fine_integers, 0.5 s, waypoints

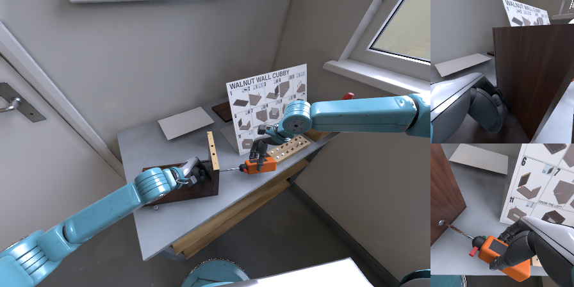R 453 -210 840, -43 29 -86, 89 -6 -46, 37, tips 10 17 128, 22 69 129, 3 69 132. L 445 -29 807, -9 -62 -78, -99 11 2, 0, tips 21 -44 80, 17 -47 124, 6 -43 74. Base. Head -9 48. Camera 175 -12 1287, 66 -11 -74, -16 -99 0
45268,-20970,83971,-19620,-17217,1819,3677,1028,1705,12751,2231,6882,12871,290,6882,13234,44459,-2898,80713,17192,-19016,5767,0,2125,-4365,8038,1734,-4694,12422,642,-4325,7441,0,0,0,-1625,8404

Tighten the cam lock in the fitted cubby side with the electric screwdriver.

45349,-21495,83980,-19623,-17201,1839,2146,1343,3594,12546,2149,5918,12665,370,5689,12823,44418,-2688,79989,17265,-19005,5625,0,2192,-4447,8089,1463,-6343,12790,621,-4323,7474,12,-6,1,-1627,8403
